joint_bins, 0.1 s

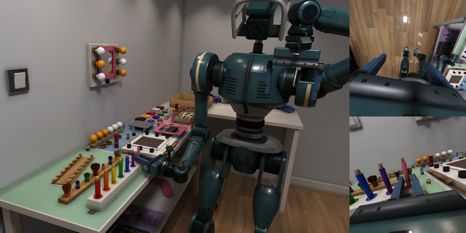R joints -11 0 -8 88 -95 -98 102, 300 -394 58, 2 -100 9, -100 -2 -1, 20. L joints 133 43 -102 107 -55 98 -117, 379 173 438, 0 0 -100, 0 -100 0, 110. Torso joints 456. Base. Camera 1166 226 556, -85 -45 -27, -48 88 5

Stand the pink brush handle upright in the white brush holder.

128 128 128 128 128 128 128 49 128 128 128 128 128 128 128 255 128 128 128 128
